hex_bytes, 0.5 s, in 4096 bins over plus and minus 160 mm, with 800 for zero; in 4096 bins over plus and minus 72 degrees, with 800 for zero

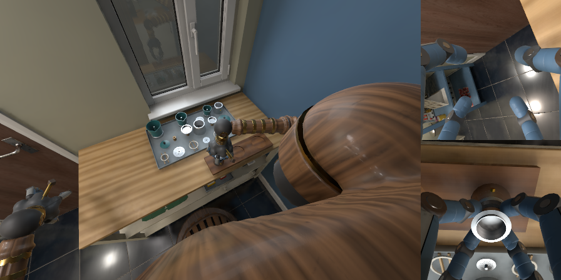R 56 771 388, 0 100 0, -96 0 27, 41, tips 0 -30 178, 30 0 178, 0 30 178, -30 0 178. L -759 704 115, -63 70 32, 67 29 68, 90, tips 0 55 179, 54 0 179, 0 -55 179, -54 0 179. Base. Head -29 57. Camera 858, 0 83 55, 100 0 0

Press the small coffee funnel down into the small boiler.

801802867800800800CB68008008008008008008008008008008008008008008008008008008A3800800800800800800800800800800800800800800800800800
